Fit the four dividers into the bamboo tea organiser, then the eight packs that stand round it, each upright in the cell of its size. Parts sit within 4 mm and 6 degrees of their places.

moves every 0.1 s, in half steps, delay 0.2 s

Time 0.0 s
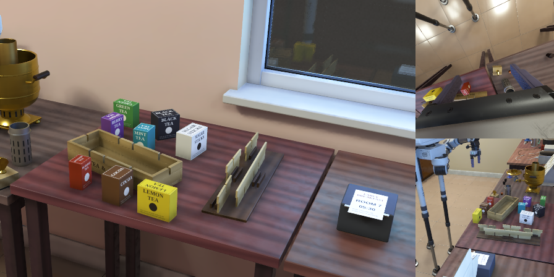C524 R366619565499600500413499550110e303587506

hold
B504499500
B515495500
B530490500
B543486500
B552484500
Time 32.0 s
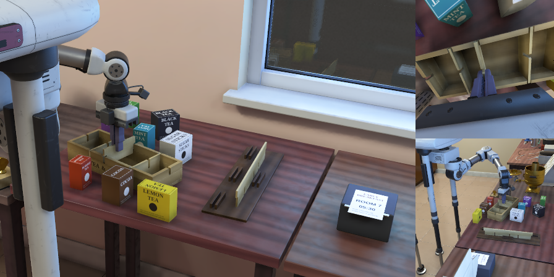C524 R450671611499600501580501440004e365593588

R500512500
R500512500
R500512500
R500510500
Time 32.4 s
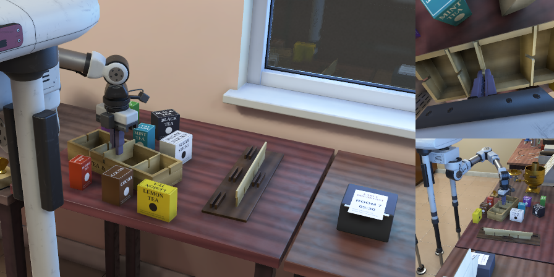C524 R450674611499600501580501440004e365594589

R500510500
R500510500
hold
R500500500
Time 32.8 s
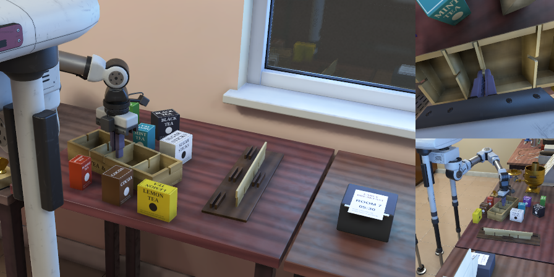C524 R450676611499600501580501440004e365596589

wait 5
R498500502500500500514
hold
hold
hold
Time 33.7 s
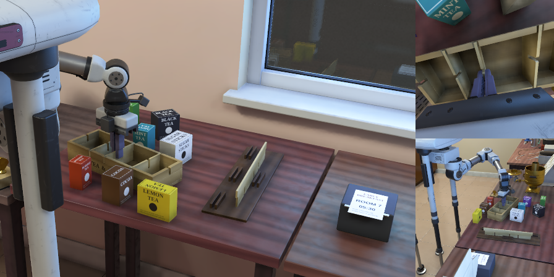C524 R450676611500600501580501440004e365596589

R500500500
hold
R500496500
R500474500
R502446498498498498505
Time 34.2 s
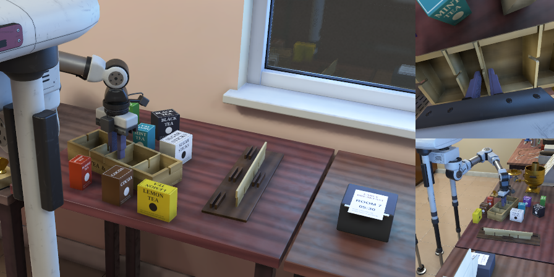C524 R450676611499600501580501441018e365596589

R512414496498496498500
R528400496498492500500
R566428492500490500500
R599468487500490500500
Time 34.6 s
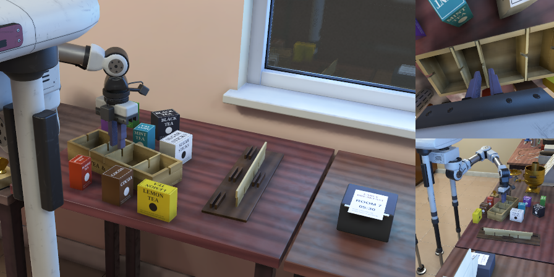C524 R450666611500600500581500442023e365591587

R619492483498490500500
R623498483498488500500
R623500481500488500500
R623500483500490500500
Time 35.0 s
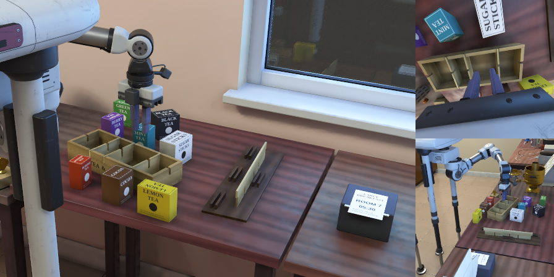C524 R469656609500600500585500448023e381584595

R621500483500490500500
R621500483500490498500
R621500483500490498500
R623502483500490500500
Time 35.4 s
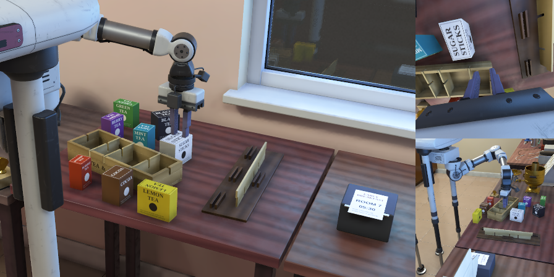C524 R495656606499600500589501455023e406584603

R621508483502490500500e619522498
R617516484502490500500
R601530486500490498500
R581538489500492498500
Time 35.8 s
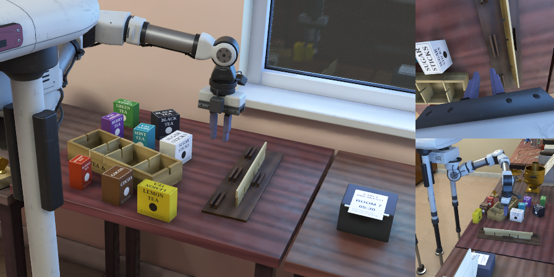C524 R521656602499600500592501462023e432586604

R552540496502494498500
R528534498502496500500
R512520500
hold
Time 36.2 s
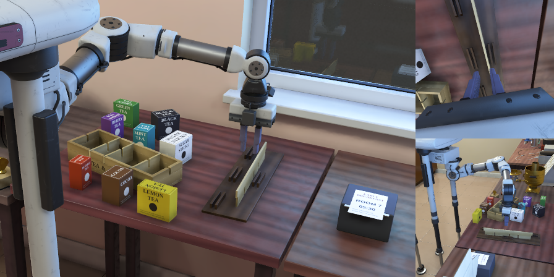C524 R539663600500600500595500468023e449593602

hold
hold
hold
R500522502500498498500
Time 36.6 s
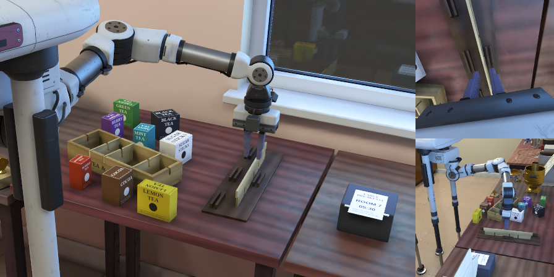C524 R540666600500600500595501468023e451594601

R500542502498498498486
R500548502
R500540502
R500528500
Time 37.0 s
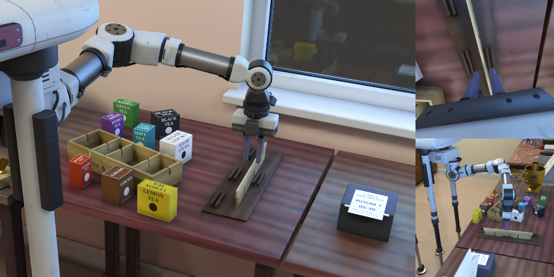C524 R540670600500600500595500469023e451596602

R500518500
hold
R500504500
R500500500500500500492
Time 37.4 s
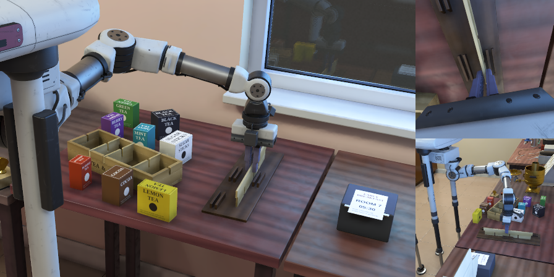C524 R540676600500600499595499469008e452600603

hold
hold
hold
hold
hold
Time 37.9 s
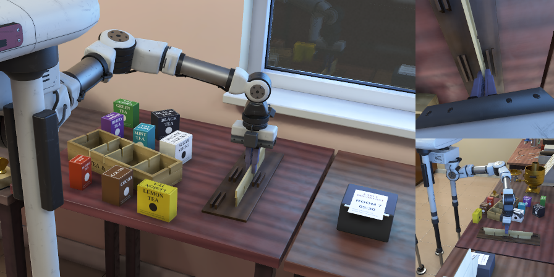C524 R540677600500600499595500469004e452600603

R500474500502498500500
R494444501502494500500
R472418504500478502500
R445410509500462502500
R413426514500454500500
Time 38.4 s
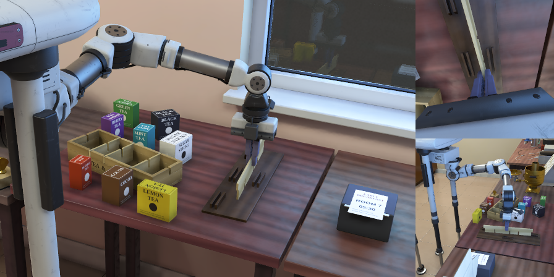C524 R539669600500600500596500473004e451597602

R391454515498452500500e389468515
R379478517498452500500e381494517
R377492517498452502500e378492507
R375500517498452502500e377508503
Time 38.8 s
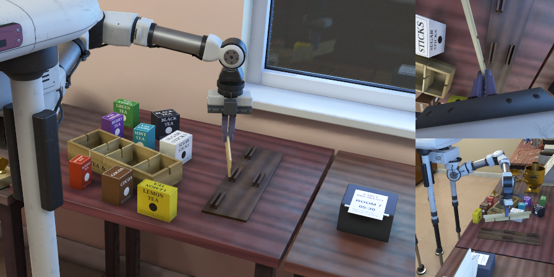C524 R520656603501600501600499506004e433586604

R376500519498454502500e376516497
R374502520500454500500e376504483
R376500519500452500500e380488468
R375502517498452502500e384486459
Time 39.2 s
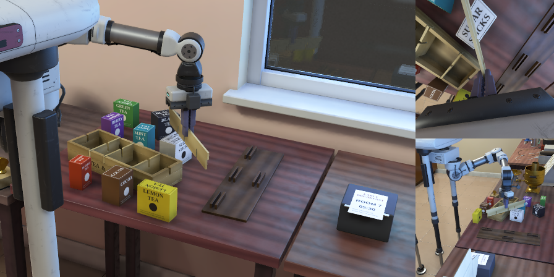C524 R494655607500600500592500539004e407587605

R379504517498454502500e391490452
R393514515500458502500
R411522514500464500500
R441528509500474500500
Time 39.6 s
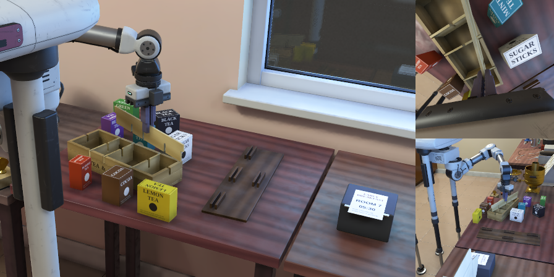C524 R468656610500600500573500568004e382585596

R466530505498482500500
R486520502
hold
hold
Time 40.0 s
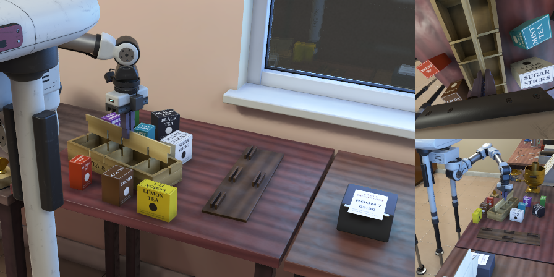C524 R456662611500600500560500580004e371585590

hold
R500502500500500502500
R498506502
R498510502502498502500
R500512500
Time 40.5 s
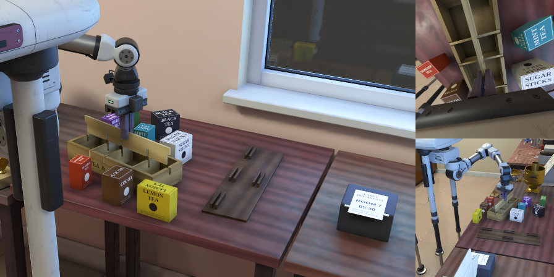C524 R456662611499600500560500580004e371586590

R500512500500500502500
R500512500
R500510500
R500510500
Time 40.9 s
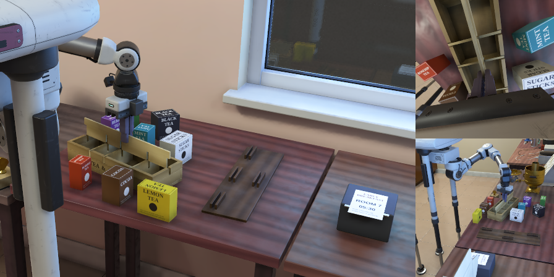C524 R456665612498600500559501581004e371586590

R500512500
R500512500
R500512500
R500512500
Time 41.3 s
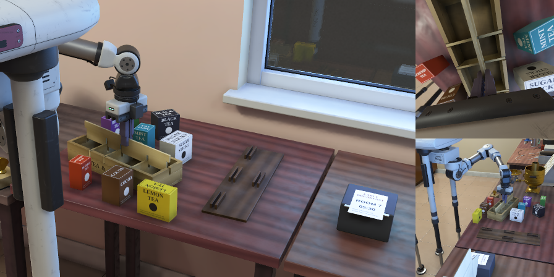C524 R456667612498600500559501581004e372587591

R500512500
R500510500
R500510500
R500512500
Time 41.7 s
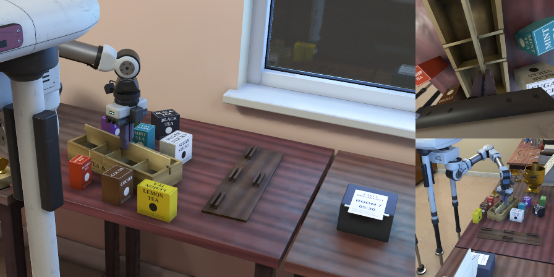C524 R456670612498600500559501581004e372588592

R500500500500500500500
R500496500498500498500
hold
hold
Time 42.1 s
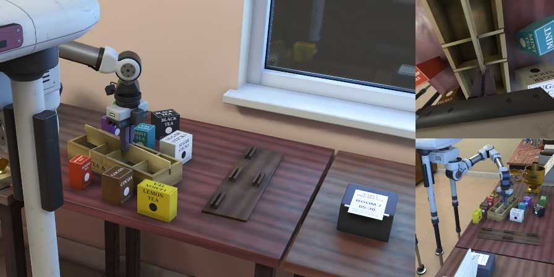C524 R456671612497600501559501581004e373588592

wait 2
R500492500
R500486500
R500490500500500498500
hold
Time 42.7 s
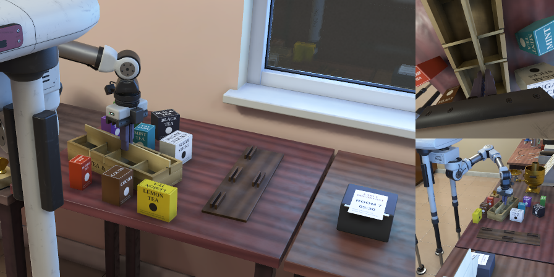C524 R456670612498600500559501581004e372588592

hold
hold
R500496500
R500492500
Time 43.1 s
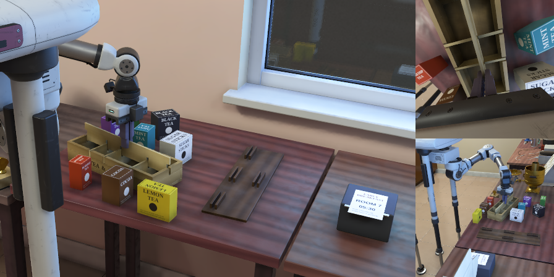C524 R456668612499600500559500581004e372588591

R498488500
R498488500500500498500
R500488500
R500488500498500498500
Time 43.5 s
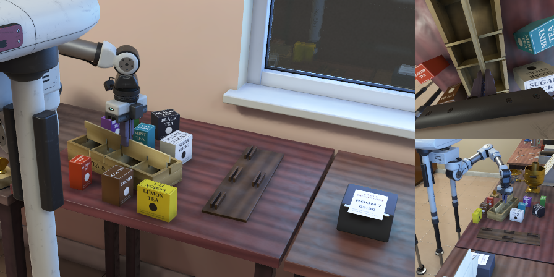C524 R456667612499600500559500581004e371587591

R500488500498500498500
R500488500
R500488500500500498500
R500488500
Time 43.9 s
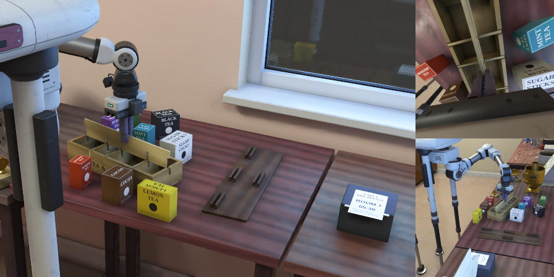C524 R456664612501600499559501581004e370587590

R500490500498500498500
R500498500
R500506500
R500512500
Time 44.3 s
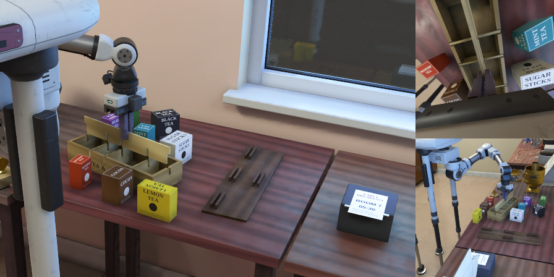C524 R456662612502600498559501581004e370586589

R500512500
R500512500
R502512500
R502512500
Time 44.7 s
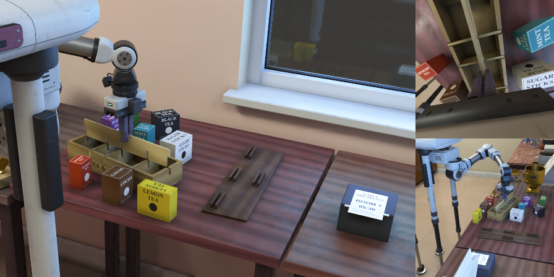C524 R456664612502600498559501581004e370587590

R500512500
R498512500
R500510500
R500510500
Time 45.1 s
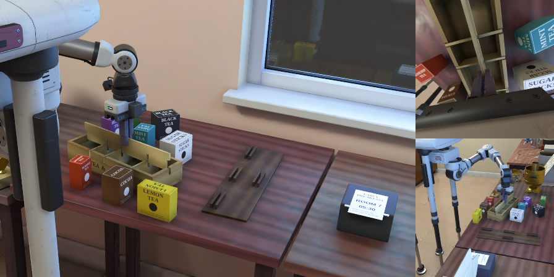C524 R456667612502600498559501581004e370588590

R500512500
R500512500
R500512500
R500510500
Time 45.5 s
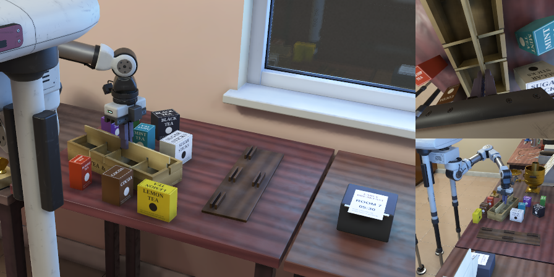C524 R456669612502600498559501581004e370589591

R500510500
R500512500
R500512500
R500512500
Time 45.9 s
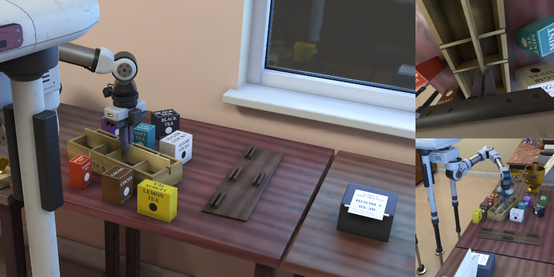C524 R456672612502600498559501581004e370590591

R500512500
R500512500
R500510500
R500510500
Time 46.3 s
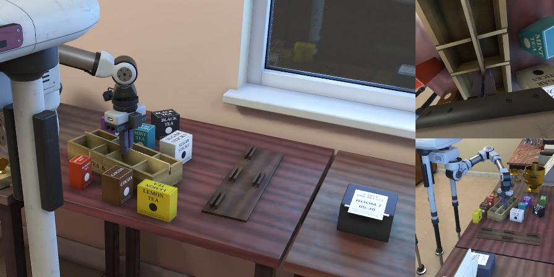C524 R456675612502600498559501581004e371592592

R500508500
hold
R500502500500500498500
hold
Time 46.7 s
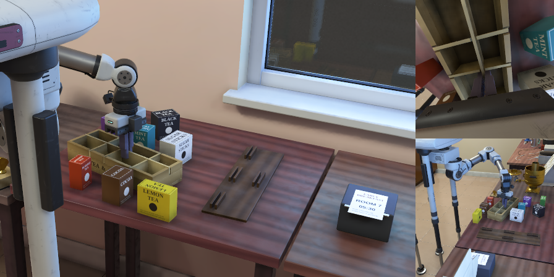C524 R456676612501600498559501581004e371593592

hold
R500502500500500498514
hold
hold
hold
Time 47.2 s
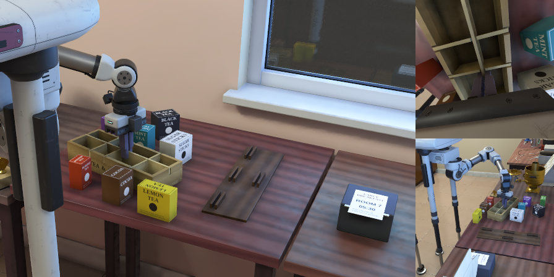C524 R456676612502600499559500581004e371593592

hold
hold
R500486500500500500500
R500464500502500502500
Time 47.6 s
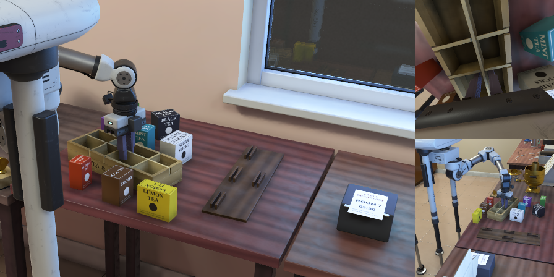C524 R456677612502600499559500581018e370593592

R503440504503500504540
R511420506500500502540
R535426519500498500540
R568456534500494500540e562492533
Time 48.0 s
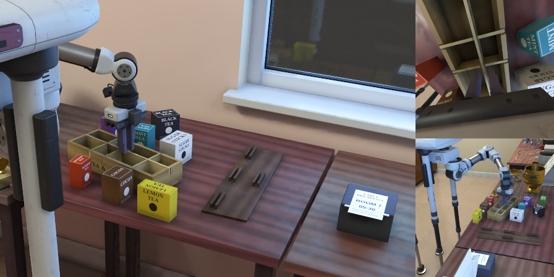C524 R456670612501600500559500581018e371589591

R592486544500492500540
R598498547498492500540
R592500546500492500540
R579502540500494500531
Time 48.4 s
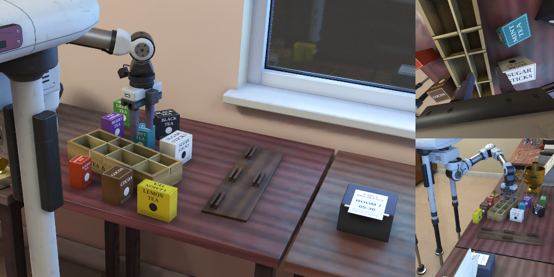C524 R466659617501600500557500582048e382586596

R562506533502496500500
R542512524502496500500
R524512512
R511506504
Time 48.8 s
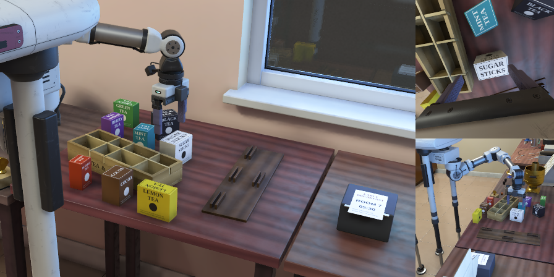C524 R485659627500600499553501585100e399588603

hold
hold
R498520500
R498540500
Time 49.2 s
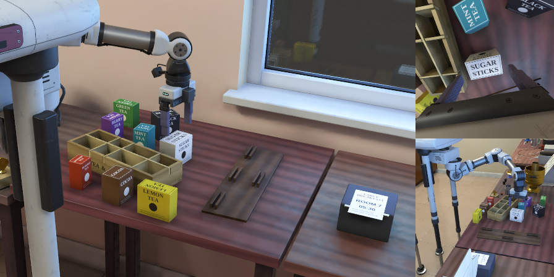C524 R489661629500600500552500586100e403589604

R498548500
R500540500
R500528500
R500518500
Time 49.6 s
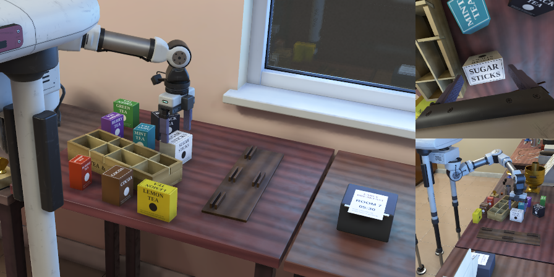C524 R488666629500600500552500586100e403592605

hold
hold
hold
R500500500500500500484
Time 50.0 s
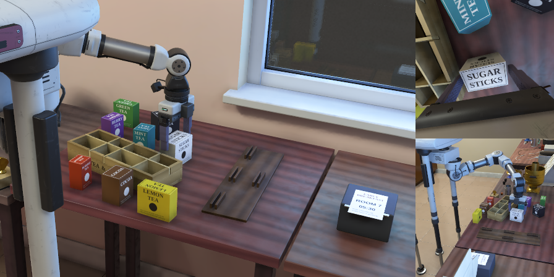C524 R488672629501600500552500586100e403594606

hold
hold
hold
hold
hold
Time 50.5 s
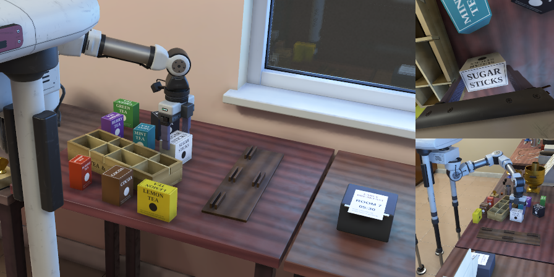C524 R488672629501600500552500586087e403594606

R500500500500500500496
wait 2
R498480500500510502500
R498458498500524502500
R493436495500544500500
R486426490500560500500
R475428480500568500500
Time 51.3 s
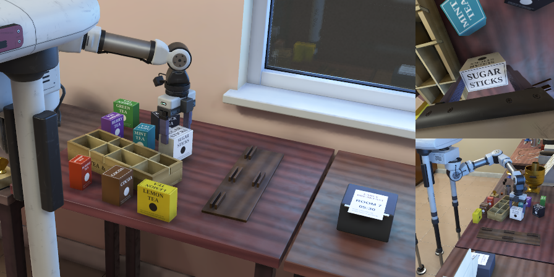C524 R488666628500600500562500579087e403592605

R465438469502570500500e455486485
R453460457500572500500e443496483
R444478452500572500500
R439492449500570500500
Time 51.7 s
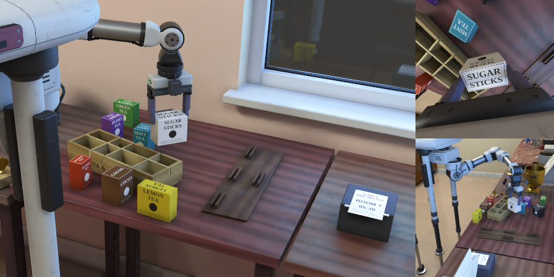C524 R482652623500600501592500540087e396587602

R437498447500570500500
R437500445500570500500
R439502447500568500500
R446508454500562500500
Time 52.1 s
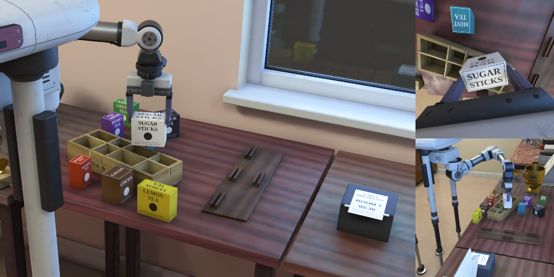C524 R469651612500600501599500488087e382588597

R456514462498554500500
R470516474498540500500
R481518485500526500500
R493512493500514500500
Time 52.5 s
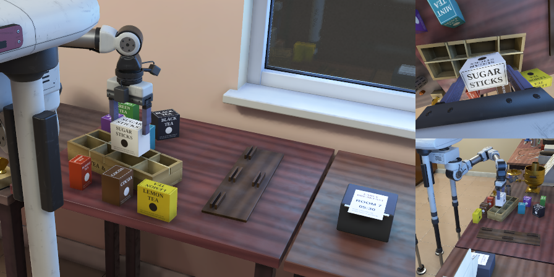C524 R459653603500600500585500448087e370592592

hold
hold
R500506500499500504500
R502512500497500507500
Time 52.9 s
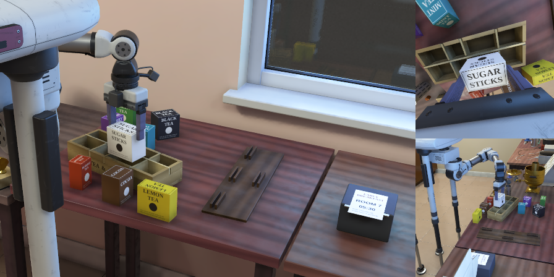C524 R457655601500600500580500440087e367595591

R502522500
R500530500
R500538500
R500540500
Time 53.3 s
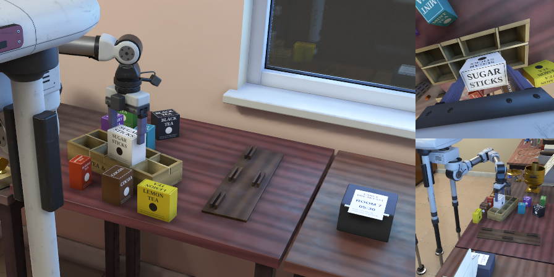C524 R458658601497600499580501440087e369595592

R500538500
R500534500
R500526500
R500514500
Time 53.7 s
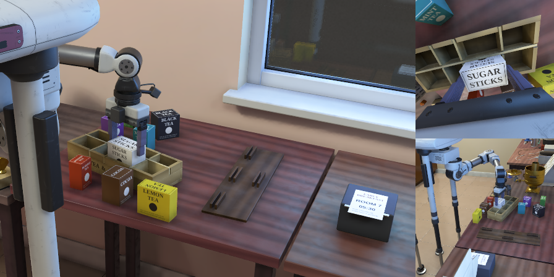C524 R457667601497600499580501440087e370599593

R500506500
hold
hold
R500502500500500500510
R500502500500500500509
